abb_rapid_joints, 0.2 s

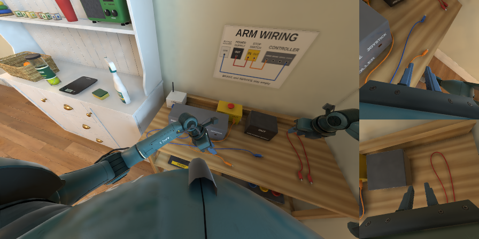R joints 36 69 -44 85 63 -59 26, 518 -498 138, 42 -9 -90, -21 -98 0, 27. L joints 31 7 -51 90 -126 76 -24, 398 -108 97, -5 -61 -79, -97 -17 19, 30. Torso joints 486. Base. Camera 107 11 611, 66 9 -75, 13 -99 0
T_ROB_R: MoveAbsJ [36.4,69.1,-44.5,85.4,62.9,-59.3,26.0], vmax, fine, tool0;
T_ROB_R: g_MoveTo 27.2;
T_ROB_L: MoveAbsJ [31.4,6.6,-51.1,90.0,-126.3,75.5,-23.7], vmax, fine, tool0;
T_ROB_L: g_MoveTo 29.8;
Set_torso [485.6];
Set_base [0.0,0.0,0.0];

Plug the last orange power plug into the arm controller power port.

T_ROB_L: MoveAbsJ [33.5,3.5,-54.1,83.9,-123.6,73.4,-33.9], vmax, fine, tool0;
Set_base [0.1,0.1,0.0];
